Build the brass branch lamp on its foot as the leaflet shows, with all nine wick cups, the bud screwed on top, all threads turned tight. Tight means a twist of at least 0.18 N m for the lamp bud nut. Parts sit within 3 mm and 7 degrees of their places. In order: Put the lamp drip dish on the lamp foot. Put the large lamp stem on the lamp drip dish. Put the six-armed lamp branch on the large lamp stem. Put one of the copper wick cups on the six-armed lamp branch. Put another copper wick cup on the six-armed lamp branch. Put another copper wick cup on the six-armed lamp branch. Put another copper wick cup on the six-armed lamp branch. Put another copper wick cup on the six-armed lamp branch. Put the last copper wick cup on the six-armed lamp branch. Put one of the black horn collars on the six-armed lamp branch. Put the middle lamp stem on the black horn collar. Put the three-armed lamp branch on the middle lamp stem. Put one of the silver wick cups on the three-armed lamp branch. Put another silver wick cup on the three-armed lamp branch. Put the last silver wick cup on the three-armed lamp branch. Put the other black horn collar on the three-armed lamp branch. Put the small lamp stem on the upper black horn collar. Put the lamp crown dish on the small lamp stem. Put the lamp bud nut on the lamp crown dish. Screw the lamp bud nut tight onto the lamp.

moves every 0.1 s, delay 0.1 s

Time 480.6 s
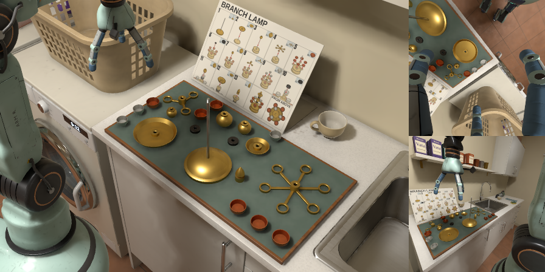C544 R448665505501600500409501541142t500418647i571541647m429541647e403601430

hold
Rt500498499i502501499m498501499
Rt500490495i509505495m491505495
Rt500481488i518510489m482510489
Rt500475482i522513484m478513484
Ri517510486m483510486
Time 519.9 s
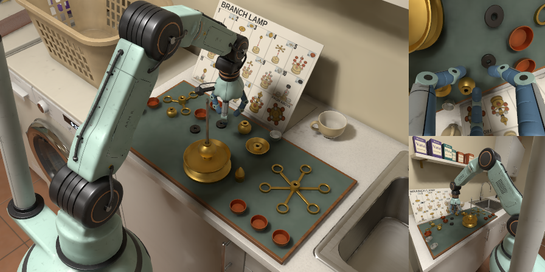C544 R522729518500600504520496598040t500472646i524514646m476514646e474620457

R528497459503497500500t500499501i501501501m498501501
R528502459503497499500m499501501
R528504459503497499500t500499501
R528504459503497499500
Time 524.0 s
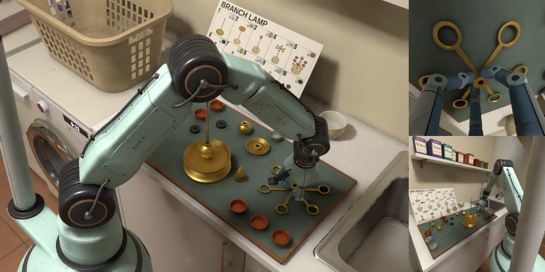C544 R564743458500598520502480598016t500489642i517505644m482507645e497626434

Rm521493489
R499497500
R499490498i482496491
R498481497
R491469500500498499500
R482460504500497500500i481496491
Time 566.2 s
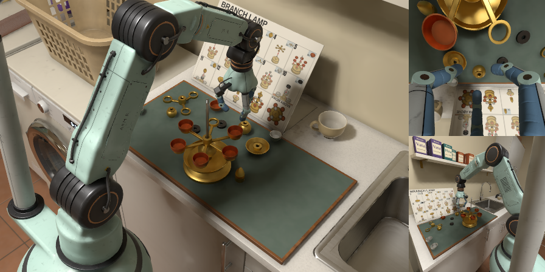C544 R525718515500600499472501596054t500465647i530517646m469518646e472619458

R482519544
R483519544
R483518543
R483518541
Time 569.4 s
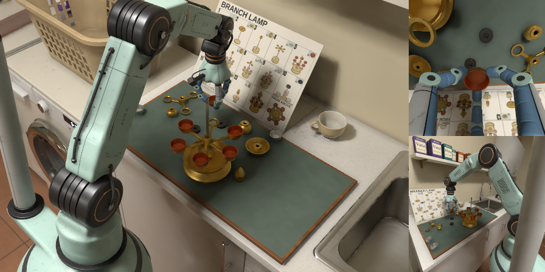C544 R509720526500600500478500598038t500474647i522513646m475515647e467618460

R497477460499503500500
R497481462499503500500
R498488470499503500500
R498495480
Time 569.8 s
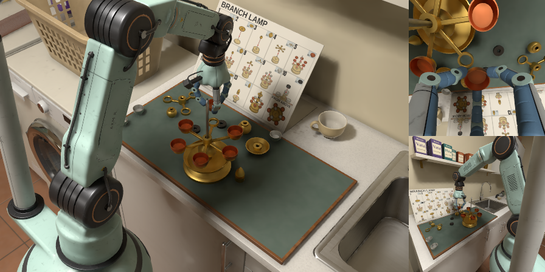C544 R508709507500600500483500599038t500474647i522513646m475515647e459608443

R499499490
hold
hold
hold
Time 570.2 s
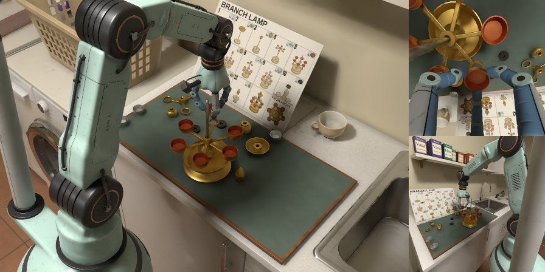C544 R507708503500600500484500599038t500474647i522513646m475515647e458608442

R501507500
R502515500
R502518500
R502517501
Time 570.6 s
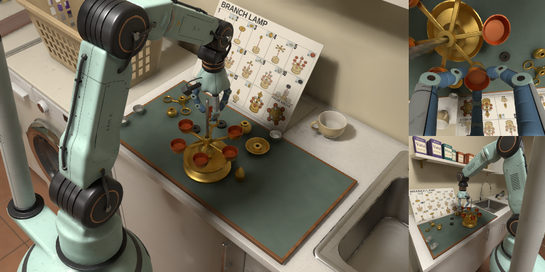C544 R508712503500600499484501599038t500474647i522513646m475515647e459608443

R501513500
R500509500t500507497i493495497m509494496
R500504500t500502499i498498499m503498499
Rt500499500i501501500m499501500
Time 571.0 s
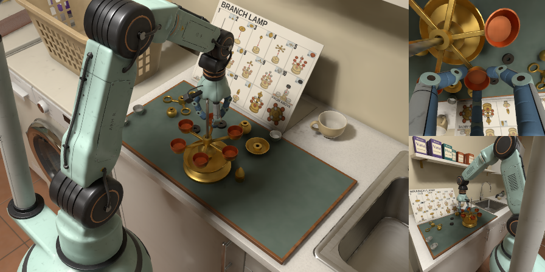C544 R508718503500600499484501599038t500474647i522513646m475515647e461610445

Rt500497500i503502500m497502500
R500501500t500495500i504503500m496502500
Rt500491500i507504500m493503500
Rt500493500i506503500m497501500
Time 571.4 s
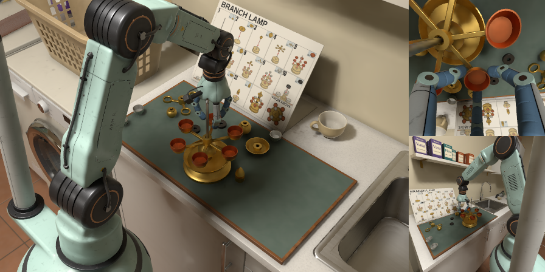C544 R508718503500600499484501599044t500471647i525515646m472517647e461610445

Rt500496500
hold
hold
R499490500
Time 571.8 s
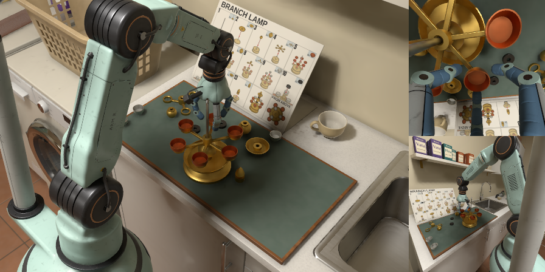C544 R508718503500600499484501599055t500464647i531518646m469518647e461610446

R497480503t500504500i497498500m504498500
R489477515t500504499i496498499m505497499
R480480527t500504500i497498500m503498500
R475489535t500503499i497498499m504498499
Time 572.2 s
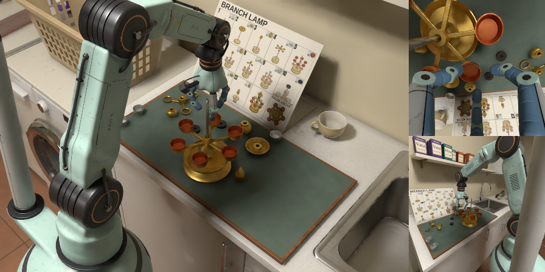C544 R503709509501600499484501599048t500468646i528516646m473516646e459609445

R474501536t500499500i501500500m500500501
R479520528t500500501i500500501
R487537517t500499501
R494547508
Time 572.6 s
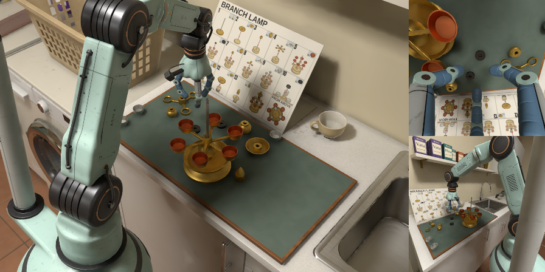C544 R495714521501600499484501599047t500468647i528516646m473516647e459611451

R499546502
R500537499
R500526499
R500514500
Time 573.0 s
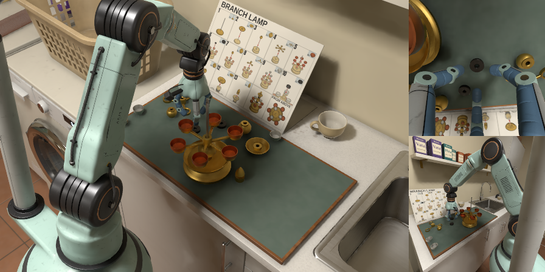C544 R494732522500600499484501599047t500468647i528516647m473516647e462617460

R500504500
hold
hold
R500507500
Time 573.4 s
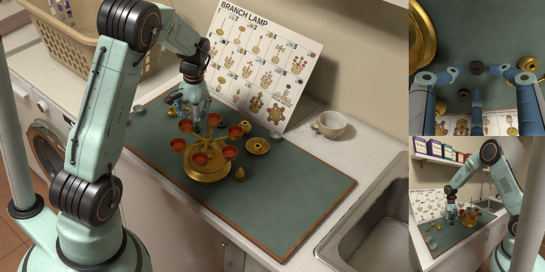C544 R494734522500600500484500599047t500468647i528516647m473516647e463618461

R499515500
R499520500
R500519500
R500515500
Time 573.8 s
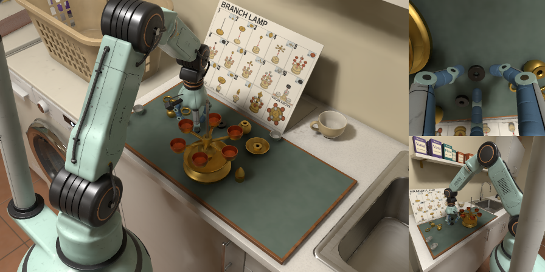C544 R494741522500600499484501599047t500468647i528516647m473516647e464620464

R500510500
R500505500
hold
Rm500500499
Rt500513500i489494500m511494500
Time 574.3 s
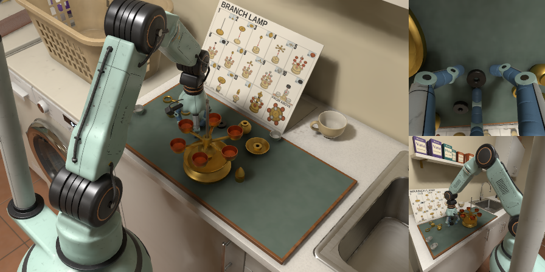C544 R494744522500600500484500599047t500468647i528516647m473516647e465621466

hold
Rt500512500i489493500m510494500
Ri492495498
Rt500502499i496497498m502498499
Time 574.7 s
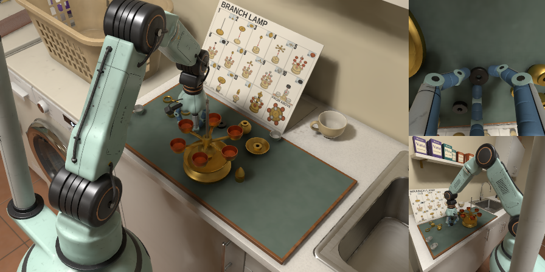C544 R493744523500600500484500599030t500480647i524514648m482511647e465621466

Rt500505497i491495496m506496497
Rt500507497i488493496m509494496
Ri489494496
hold
Rm508495496
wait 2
R501501500
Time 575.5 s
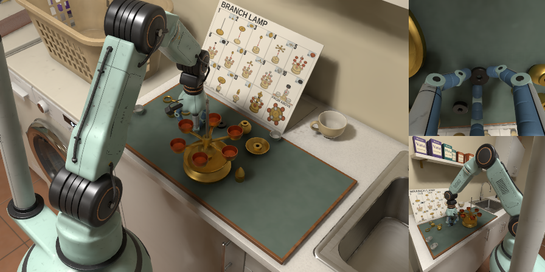C544 R493744522500600500484500599028t500481647i523513647m483511647e465621466

R501499500
R501495500
R500489500
R499482501
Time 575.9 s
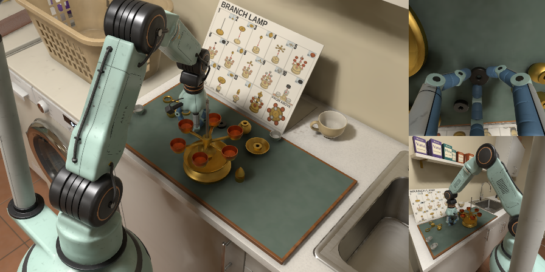C544 R494742522500600500484500599028t500480647i522513647m482511647e465621465

R499476502
R499470504
R499464507500499500500
R498457509500498500500
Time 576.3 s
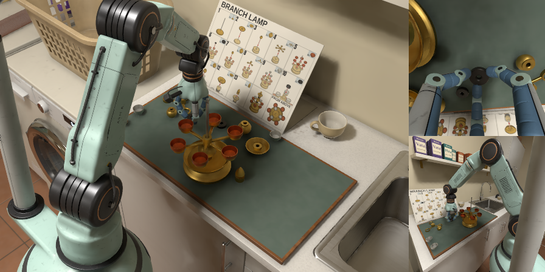C544 R493729524500600500483500599028t500480647i522513647m482511647e462616460

R498452509500498500500
R500449503500498501500
R502450493500498501500
R504453481500497500500
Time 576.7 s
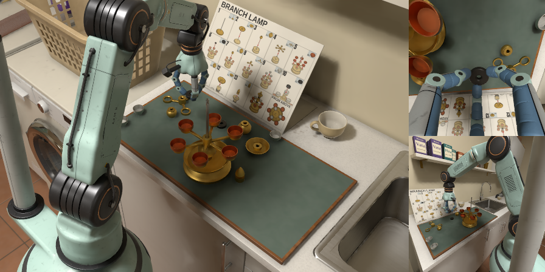C544 R493707525500600500480500598028t500480647i522513647m482511647e458611452

R506458471
R508464463499498500500
R510468459499498500500
R510470458500498500500
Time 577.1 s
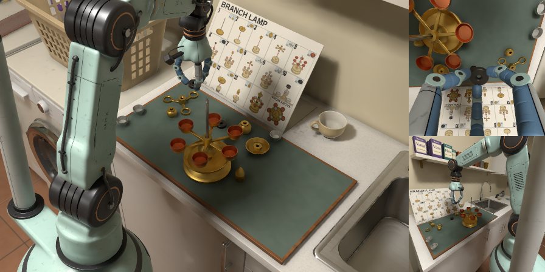C544 R496692512500600500477500597028t500480647i522513647m482511647e454606441

R510471458500498500500
R509473461499498500500t500507497m507494497
R508476466499498500500
R507480471
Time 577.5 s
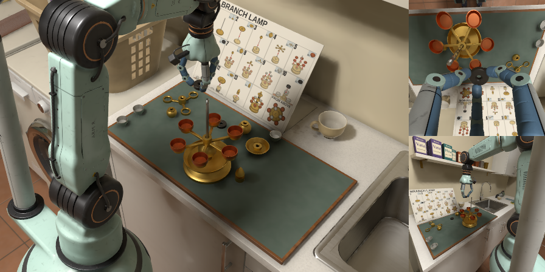C544 R500678492500600501474499597028t500480647i522513647m482510647e445602425

R506483476499499500500
R505487481i492495497m509495496
R504491486499499500500
R502495493
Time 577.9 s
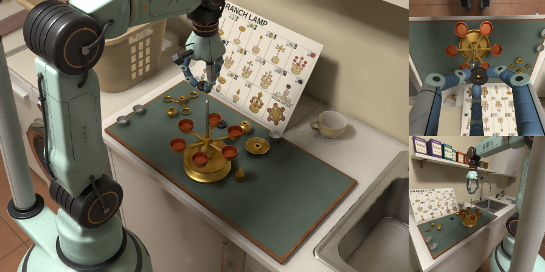C544 R502672484500600500473500596028t500480647i522513647m481510647e442601422

hold
hold
hold
R501504500
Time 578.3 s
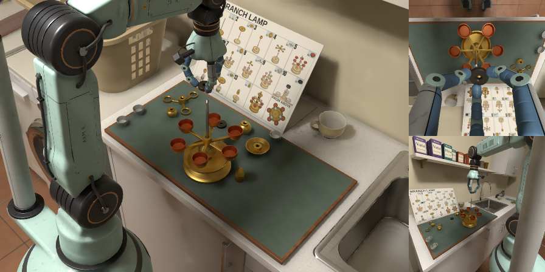C544 R502671483500600500472500596028t500480647i522513647m482510647e442601421

R502509500
R503514500
R503516500
R502514499
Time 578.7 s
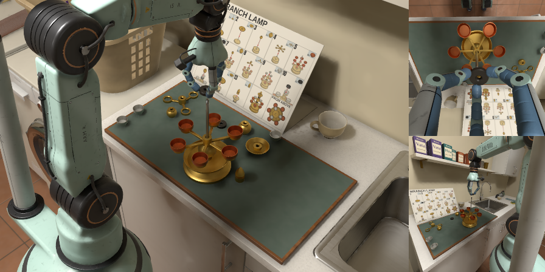C544 R503676483500600500472500596028t500480647i522513647m482510647e442601422

R501511499i493494497m509496496
R501509500
R500507500
R500506500
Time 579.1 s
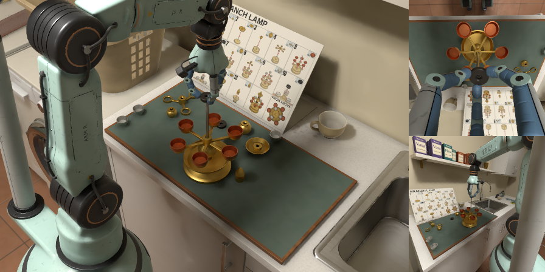C544 R504681483500600500472500596028t500480647i523513647m482511647e443602423

R500505500
hold
hold
hold
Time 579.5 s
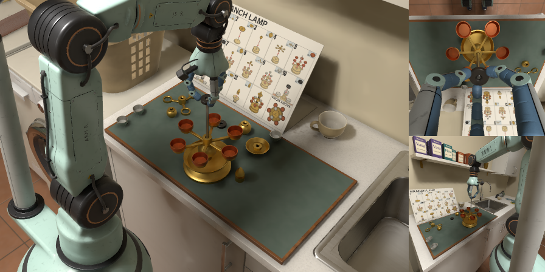C544 R504682483500600500472500596028t500480647i523513647m482511647e444602423

R500506499505500501500
R500512498509500503500
R500515497512500504500
R500517498513500504500
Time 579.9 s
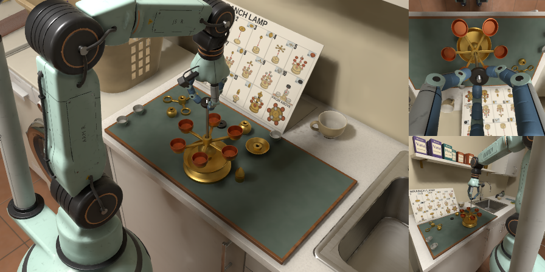C544 R504686483497600509472491596028t500480647i522513647m482511647e443601422

R500517497513500503500
R500517497513500503500i492495497m508494496
R500518497513501504500
R500520498513501504500
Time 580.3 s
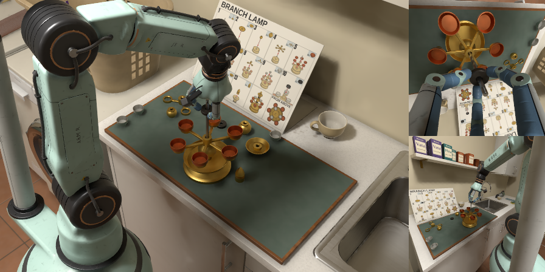C544 R504692482492596528473471592028t500482646i522514647m482512647e441601421

R500521498512500503500
R500521498509500503500
R500527499505500502500
R500532500
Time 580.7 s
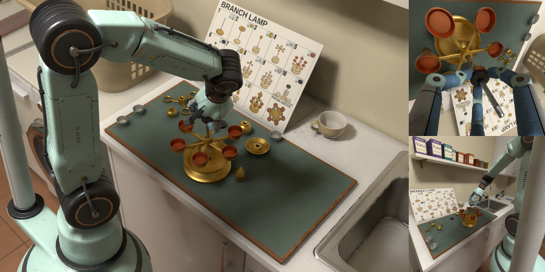C544 R505702482488589543476455586028t500483645i522515647m481513647e444602423

R499532500
R499529500
R499522500
R499514500t500503499i494494498m507494497
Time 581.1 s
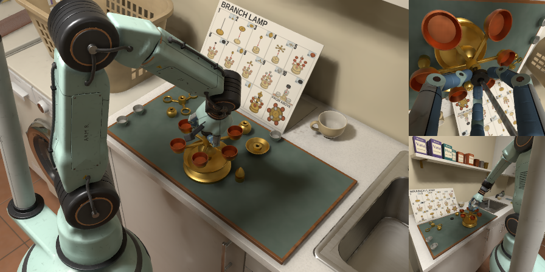C544 R505712482487589544476455586028t500483645i522515648m481513647e449602426

R499508500t500501500i498498499m503498499
Rt500499500i501500500m499500500
Rt500496500i503501500m497501500
R500501501t500494500i504502500m496502500
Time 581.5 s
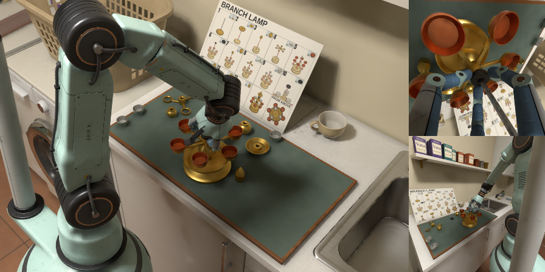C544 R504715482488589543476455586031t500482645i523516648m480514647e451603427

Rt500486500i508503499m492503499
Rt500489501i504500499m494502499
Ri501499499
Rm499500500
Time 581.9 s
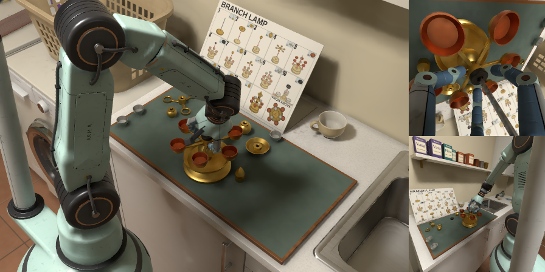C544 R504715482487589543476455586047t500470646i529518647m473516647e451603427

R500499500
R500498500i499499500
R500498500m500499500
R500498500i500499500
hold
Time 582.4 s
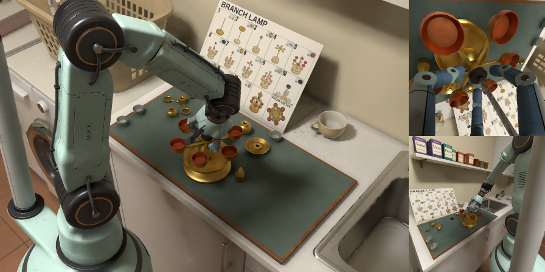C544 R504714482487589543475455586047t500469646i527516647m473516647e451603427

hold
hold
R502492494
R505484487t500495500i504502500m496502500
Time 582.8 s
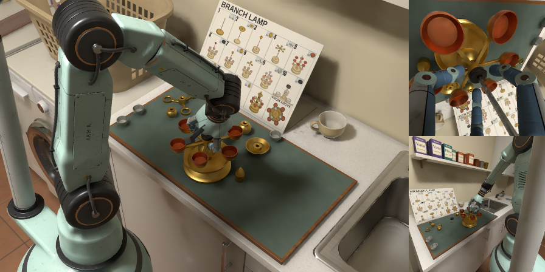C544 R505713482487589543475455586047t500469646i527516647m472516647e451603427

R515480481499502500500
R526480479497504501500m497502500
R538488483494507502500
R546497489492509503500
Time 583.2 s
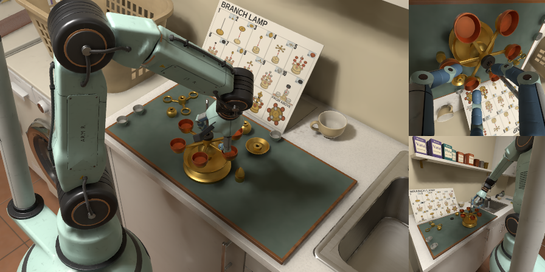C544 R513705473489590541480457588055t500464646i531518647m469518647e449602425

R550500494492510503500
R550500499492511502500
R548500509492511501500
R543500521492511501500
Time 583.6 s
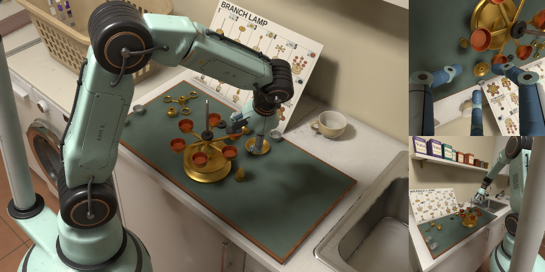C544 R535705471490594531496468595056t500464646i531518647m469518647e464606429

R537501533493511500500
R528502541493511500500
R517507545493511500500
R507514547493511500500
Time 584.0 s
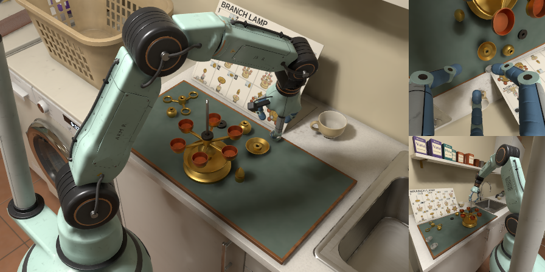C544 R550706486493597521512480597056t500464646i531518647m469518647e478614438

R495521544493511499500
R485526540493511499500
R478529535494511499500
R474530531494512499500
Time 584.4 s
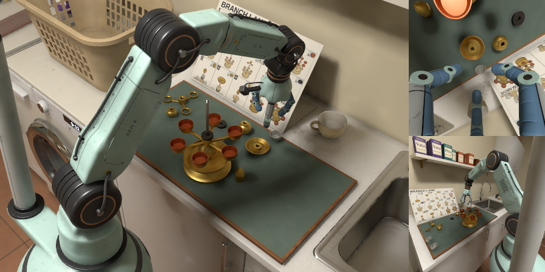C544 R545717506497599510530491595056t500464646i531518647m469518647e482622452

R473530529494512499500
R475529527494510499500
R480524522495508499500
R486516516497506499500
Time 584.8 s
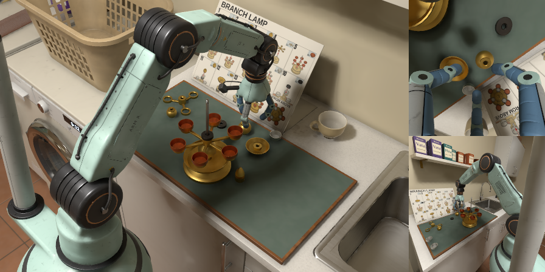C544 R536729516499600502544499590056t500464646i531518647m469518647e481625459

R492508508
R497502502500501500500
hold
hold
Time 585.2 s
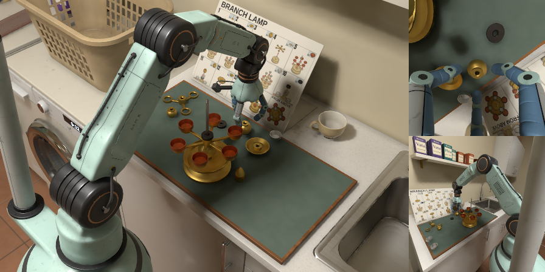C544 R533732519500600500548500588056t500464646i531518647m469518647e480627463

R500508500
R499516500
R499520501
R500519500
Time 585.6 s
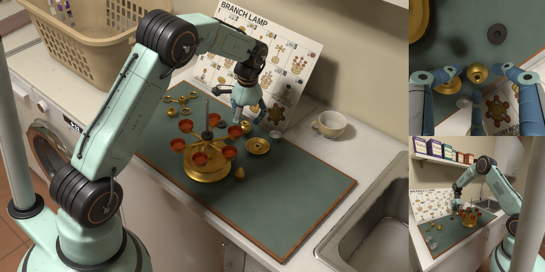C544 R532737520500600500548500588056t500464646i531518647m469518647e482629465

R500515500
R500510500
hold
hold
